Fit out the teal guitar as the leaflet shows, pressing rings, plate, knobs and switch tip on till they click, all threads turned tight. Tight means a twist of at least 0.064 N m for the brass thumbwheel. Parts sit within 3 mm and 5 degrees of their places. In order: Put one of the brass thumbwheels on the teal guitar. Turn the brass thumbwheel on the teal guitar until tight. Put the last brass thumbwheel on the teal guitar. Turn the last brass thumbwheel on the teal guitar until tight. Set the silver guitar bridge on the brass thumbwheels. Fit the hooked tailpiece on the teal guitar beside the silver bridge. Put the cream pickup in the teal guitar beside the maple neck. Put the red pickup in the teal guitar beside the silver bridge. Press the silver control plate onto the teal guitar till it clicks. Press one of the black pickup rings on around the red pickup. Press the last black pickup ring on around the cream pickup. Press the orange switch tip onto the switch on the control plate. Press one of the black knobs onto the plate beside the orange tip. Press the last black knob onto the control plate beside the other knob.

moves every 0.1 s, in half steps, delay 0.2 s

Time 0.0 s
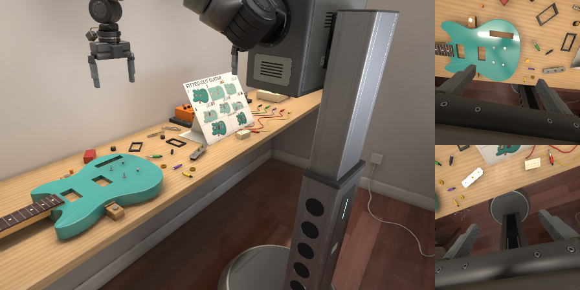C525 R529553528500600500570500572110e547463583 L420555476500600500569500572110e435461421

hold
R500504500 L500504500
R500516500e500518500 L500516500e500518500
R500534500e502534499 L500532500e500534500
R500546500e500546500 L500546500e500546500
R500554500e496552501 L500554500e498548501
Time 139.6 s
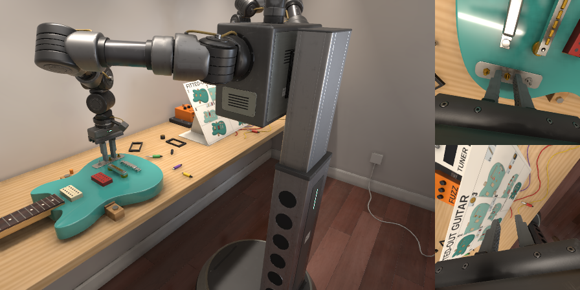C525 R528565605500600500600500508028e586483620 L405624479500600500442500419022e406522427

L543448558500462500540
L557474576500452500540
L562494585499446498540
L565504587499442498540e507508596
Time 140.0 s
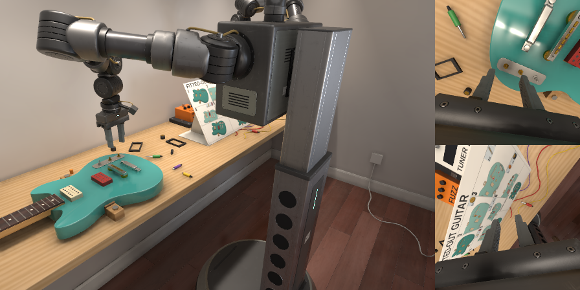C525 R528565604500600500600500508028e586483620 L412612487500600500460500408052e406515432

L565504587500442500528e515506602
L567502588500442500500
L567502586500442500500
L565502588500442500500
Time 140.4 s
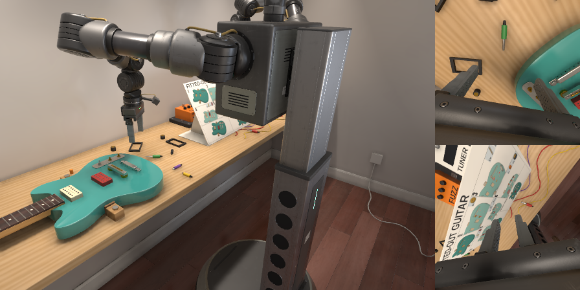C525 R528565604500600500600500508028e586482621 L426613506500600500501500400102e408517452

L564504585500442500500e539500597
L565502587500442500500e544492595
L565502588500442500500e550502593
L565504587500442500500e552516586
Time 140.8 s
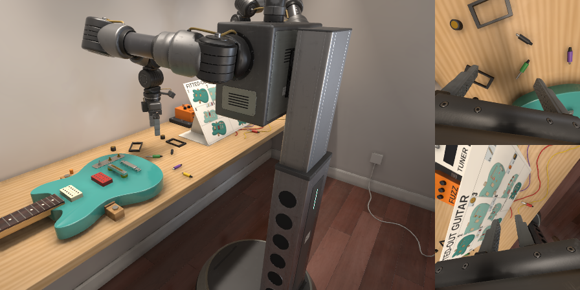C525 R528565605500600500600500508028e586483620 L440613525500600500543500410102e415519473

L558522578503448501500e548530573
L549550562502458499500
L532562540500472500500
L514558519
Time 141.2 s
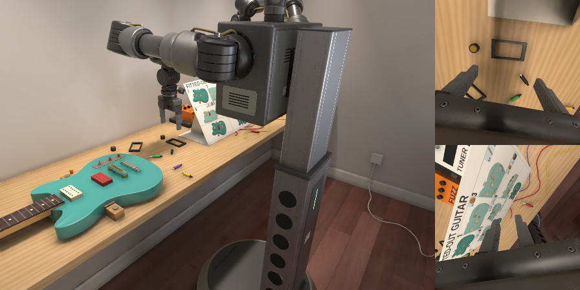C525 R528565605500600500600500508028e586483620 L453617543500600500575500433102e426522492

L501538504
L499516498502500499500
hold
hold
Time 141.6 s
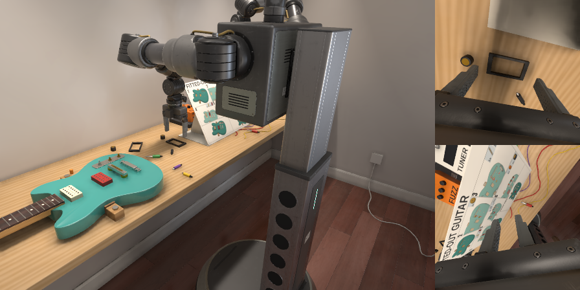C525 R528565605500600500600500508028e586483620 L456627546500600499580499440102e431531498

hold
L500516500
L500532500
L499538498
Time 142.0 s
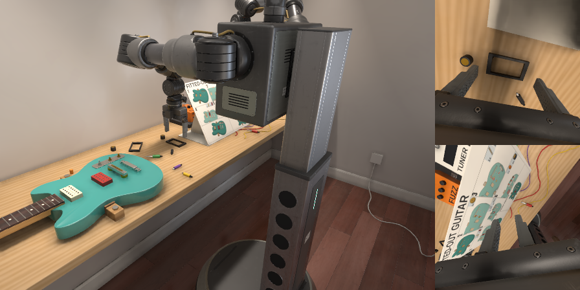C525 R528565605500600500600500508028e586483620 L456628546500600500580500440102e431532498

L498536501501498502500
L500534500
L500528500
L500516500
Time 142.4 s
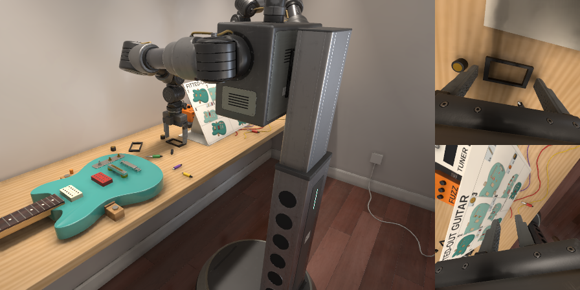C525 R528565605500600500600500508028e586483620 L456636546500600500581500441102e432537498

hold
hold
L499500498500500500476
hold
hold
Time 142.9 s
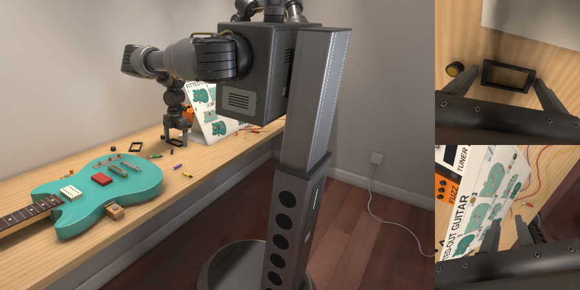C525 R528565605500600500600500508028e586483620 L456639546500600500581500441102e433540499

hold
hold
hold
L500478500
L500454500e493462498
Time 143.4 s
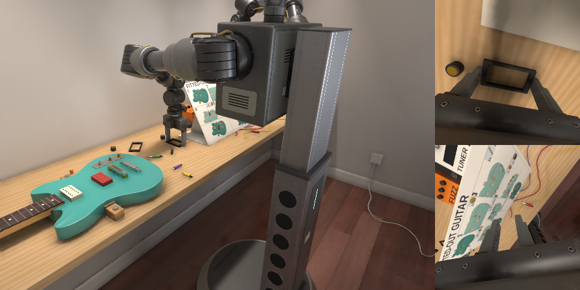C525 R528565605500600500600500508028e586483620 L456639546500600500581500441087e433540499

L499428498e488446495
L499412490e484434488
L489412470e472432471
L475424447e462422453
